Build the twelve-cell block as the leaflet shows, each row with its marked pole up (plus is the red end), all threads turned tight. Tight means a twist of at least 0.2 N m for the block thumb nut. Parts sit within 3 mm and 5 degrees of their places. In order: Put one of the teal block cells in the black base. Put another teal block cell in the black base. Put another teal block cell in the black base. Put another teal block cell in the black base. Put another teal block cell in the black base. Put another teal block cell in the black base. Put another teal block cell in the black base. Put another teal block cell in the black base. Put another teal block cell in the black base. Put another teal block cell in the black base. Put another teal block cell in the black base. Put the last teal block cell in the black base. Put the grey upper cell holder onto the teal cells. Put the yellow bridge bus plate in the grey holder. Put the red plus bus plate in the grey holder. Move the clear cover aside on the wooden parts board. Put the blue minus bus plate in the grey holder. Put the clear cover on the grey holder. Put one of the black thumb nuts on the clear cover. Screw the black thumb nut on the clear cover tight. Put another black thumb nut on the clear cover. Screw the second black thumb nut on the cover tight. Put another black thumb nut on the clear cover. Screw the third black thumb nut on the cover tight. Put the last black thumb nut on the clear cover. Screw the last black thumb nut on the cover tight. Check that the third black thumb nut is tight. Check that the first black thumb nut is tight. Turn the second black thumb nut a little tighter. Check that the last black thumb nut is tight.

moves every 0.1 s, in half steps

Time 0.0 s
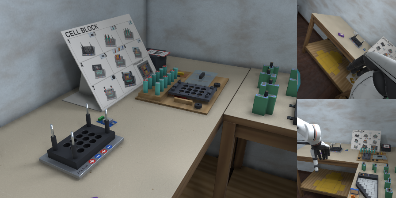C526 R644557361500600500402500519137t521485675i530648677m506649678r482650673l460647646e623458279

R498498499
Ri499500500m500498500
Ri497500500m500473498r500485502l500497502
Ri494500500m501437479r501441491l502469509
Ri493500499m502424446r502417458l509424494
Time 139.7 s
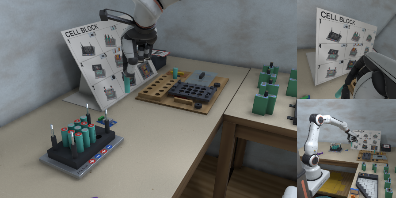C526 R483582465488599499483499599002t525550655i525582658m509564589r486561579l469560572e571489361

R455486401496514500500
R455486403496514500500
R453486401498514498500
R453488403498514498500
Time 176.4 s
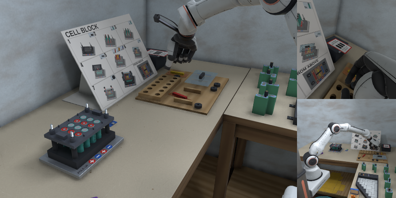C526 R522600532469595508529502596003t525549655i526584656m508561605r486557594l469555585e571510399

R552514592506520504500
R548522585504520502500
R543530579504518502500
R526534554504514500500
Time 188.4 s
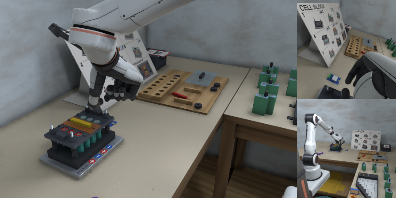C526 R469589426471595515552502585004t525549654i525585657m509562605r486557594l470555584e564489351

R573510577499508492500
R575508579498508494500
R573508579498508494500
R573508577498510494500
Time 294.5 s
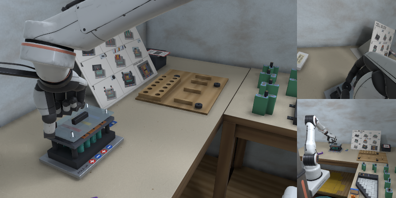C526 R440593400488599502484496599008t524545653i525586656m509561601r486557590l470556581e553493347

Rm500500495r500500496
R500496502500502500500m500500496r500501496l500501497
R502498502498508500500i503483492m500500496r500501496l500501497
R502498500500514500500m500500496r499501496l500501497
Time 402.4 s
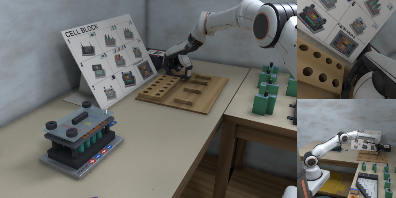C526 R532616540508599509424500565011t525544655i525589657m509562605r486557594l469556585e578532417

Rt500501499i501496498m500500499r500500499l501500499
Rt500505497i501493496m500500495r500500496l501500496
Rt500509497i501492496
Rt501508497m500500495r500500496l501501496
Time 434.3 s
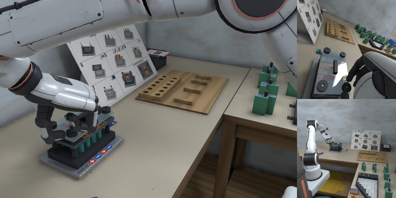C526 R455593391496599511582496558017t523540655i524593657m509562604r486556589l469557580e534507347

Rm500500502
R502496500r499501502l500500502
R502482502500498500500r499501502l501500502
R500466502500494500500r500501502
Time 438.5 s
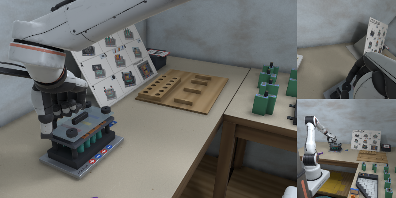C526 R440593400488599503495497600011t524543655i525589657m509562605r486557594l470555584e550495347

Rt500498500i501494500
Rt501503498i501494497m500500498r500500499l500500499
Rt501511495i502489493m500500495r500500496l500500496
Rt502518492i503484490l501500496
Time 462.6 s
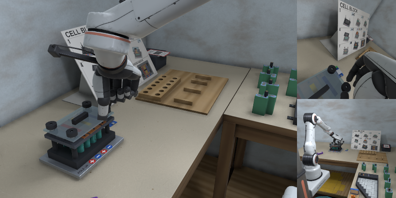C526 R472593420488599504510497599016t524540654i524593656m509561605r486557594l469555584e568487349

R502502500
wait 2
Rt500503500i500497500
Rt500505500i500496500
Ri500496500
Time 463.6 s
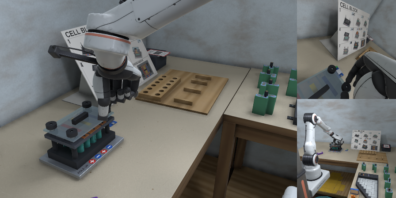C526 R472593421488599504510497599013t524541654i525588657m509561605r486557594l469555584e568487349

Rt501515495i502488494m500500495r500500496l501501496
Rt502517493i503485492r500500496
Rm500500495r500500496l501501496
Rt502517494i503484493m500500496r500500496l501501497
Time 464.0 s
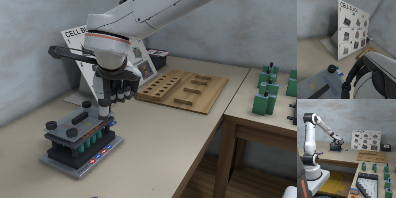C526 R472593420488599504510497599008t524544653i525586655m509561599r486557589l470557580e568487349

R500496500500506500500m500500496r500500496l501501497
R500496500500512500500m500500496r499501496l500501497
R502498498500514500500t503517493i503484492m500500496r499501496l500500497
R502498498500514500500m500500496r500501496l500501497
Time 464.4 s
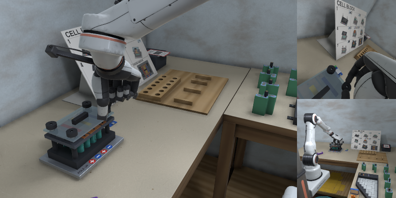C526 R472593420489599505516497599008t523545654i525586656m509562594r486558584l470558576e566488349

R502498500500516500500m500501496r500501496l500501497
R502498500500514500500
R502498500500514500500m500502498r499502498l500501498
R502498500500516500500t503514494i502486493
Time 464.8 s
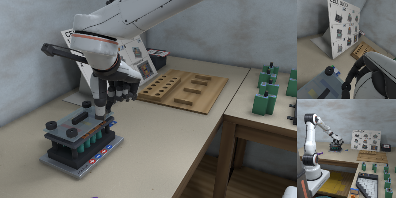C526 R472593420489599506526497597009t523545654i526586656m509563590r486558581l469559573e563489350

R502498500500516500500t504511496i502489495m500501499r499502499
R502498500500514500500r500502499
R502498500500514500500t504513495i502488495
R502498500500514500500t505514494i502487493
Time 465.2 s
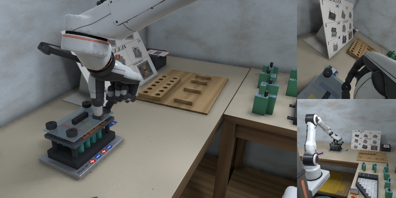C526 R472593420490599508538496593009t522545654i526586656m509564589r486561579l469560572e560490351

R502500500500514500500t505516493i502485492
R502500498500514500500t505517493
R502498500500512500500
R502498500498508500500
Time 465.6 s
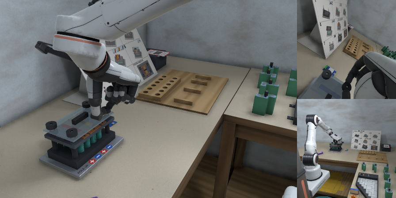C526 R472593420491599509546496589009t522545654i525586656m509564589r486561579l469560572e557492351

R502498500498506500500
R504498500500506500500
R504498500500506500500
R504498498500506500500
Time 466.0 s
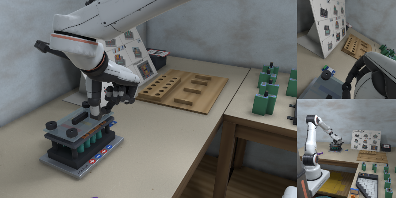C526 R472593420491599509549497587009t521545654i525586656m509564589r486561579l469560572e556492352

R504498500500506500500
R502498500500506500500
R502498500500506500500
R502498500500506500500t508516493i503485493
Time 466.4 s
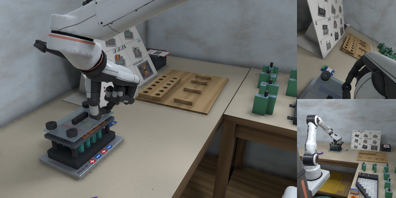C526 R472593420491599509552497586009t521545654i525586656m509564589r486561579l469560572e555493352

R502498500500506500500
R502498500500500500500
hold
hold
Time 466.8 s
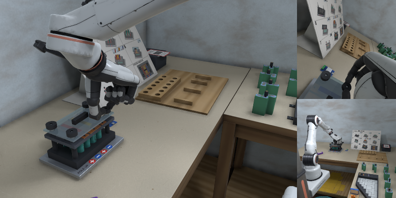C526 R472593420492599509552496585009t522545653i526586656m509564589r486561579l469560572e555493352

hold
hold
R502498500500506500500
R502498500500512500500
R502498500500514500500
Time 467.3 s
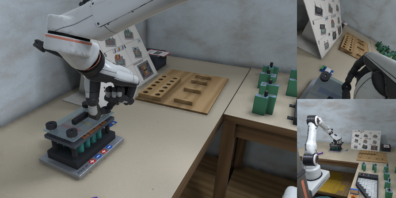C526 R472593420492599510556496583009t522545653i526586656m509564589r486561579l469560572e554493352

R502498500500512500500
R502498500500508500500
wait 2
Rt504508497i501492497
Rt499500500i500499500
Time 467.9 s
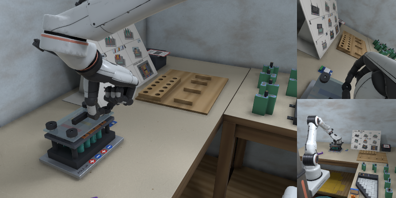C526 R472593420493599510559496580009t522545654i526586656m509564589r486561579l469560572e552494353

Rt500499500i500501500
Rt501499500i500502500
R504500498t501499500
Rt501498500i500502500
Rt501492500i499510499m500499506r500498505l501498505
R502498500t502491501i498510500m500499508l500498504
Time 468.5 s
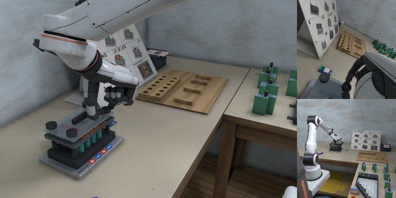C526 R472593420493599510560496580014t522542654i526589656m509564589r486561579l469560572e552494353

Rt501495501i498506500m500499508r500497509l501497508
Rt501500500m500500509r500499506l500499505
Rm500499508r500500505l500500504
Rr500500503l500500502
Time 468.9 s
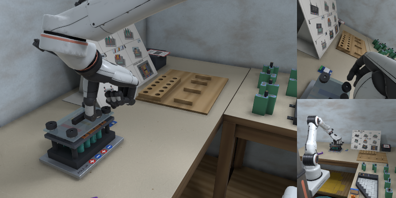C526 R472593420493599510560496580024t523535654i524598656m509562601r486558589l469556580e552494353

Rm499500503r500500503l501500502
Rr500500503l501500502
Rm500500501r500499502l501500502
Rr500499502l500499502
R502488500
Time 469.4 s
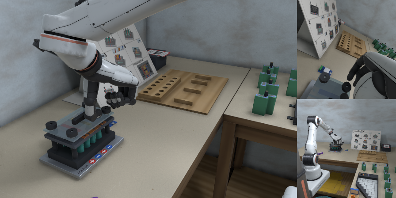C526 R472593420493599510560496580023t524536654i524597656m509562605r486557594l470556584e552494353

R502470500
R510446495l501500500
R523428486
R534418478
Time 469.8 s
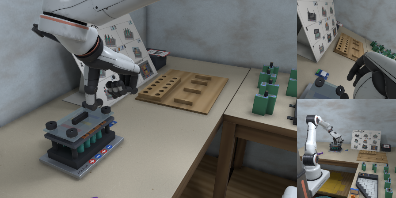C526 R474583419492599510560496580023t524536654i524597656m509562606r486557594l470556584e557492351

R542416475
R540426475
R531444480
R519470489
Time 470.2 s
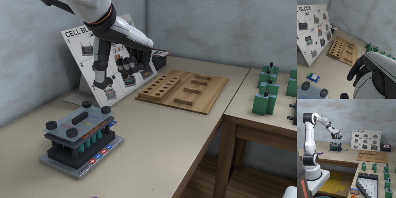C526 R481567414492599510560496580023t524536654i524597656m509562606r486557594l470556584e568487347

R508488497
hold
hold
R502498500
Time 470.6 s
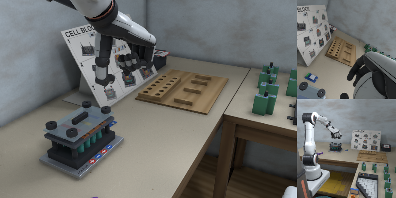C526 R482566413493599510560496580023t524536654i524597656m509562606r486557594l470556584e569487347

hold
hold
hold
hold
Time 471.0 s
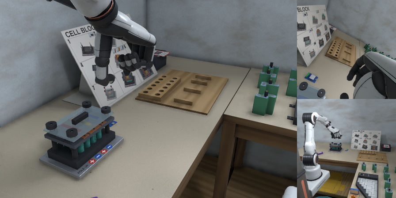C526 R482566413493599510560496580023t524536654i524597656m509562606r486557594l470556584e569487347

hold
hold
hold
hold
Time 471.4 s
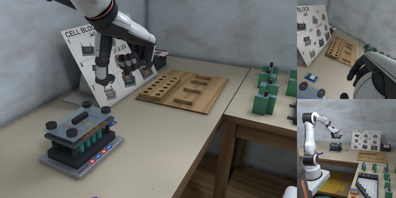C526 R482566413493599510560496580023t524536654i524597656m509562606r486557594l470556584e569487347

done
